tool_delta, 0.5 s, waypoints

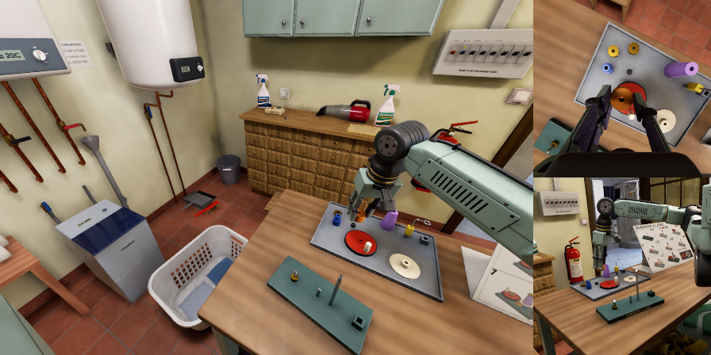R 267 404 418, 2 98 21, 100 -1 -6, 35. Base. Camera 1364, 0 57 82, 100 0 0

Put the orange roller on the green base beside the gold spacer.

R433428426488499562495 B500500500
